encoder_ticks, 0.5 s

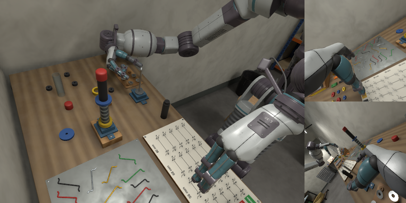R joints 18 36 17 81 115 -101 -2, 501 -416 123, -47 86 -19, 88 48 0, 62, tips 22 1 153, 21 113 155, 8 54 93. L joints 65 47 -49 132 41 -99 62, 584 143 255, 0 0 -100, -100 0 0, 119, tips 21 13 152, 30 -130 154, 6 -130 154. Torso joints 539. Base. Camera 874 216 644, -46 -56 -69, -83 55 11
2254,2456,2243,2967,3356,898,2028,62,22,1,153,21,113,155,8,54,93,2789,2581,1489,3547,2519,916,2755,119,21,13,152,30,-130,154,6,-130,154,539,0,0,2048

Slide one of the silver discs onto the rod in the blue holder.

2185,2492,2278,3065,3237,951,1909,33,23,21,137,25,92,135,8,54,94,2789,2581,1489,3548,2519,916,2755,119,21,13,152,30,-130,154,6,-130,154,539,0,0,2048
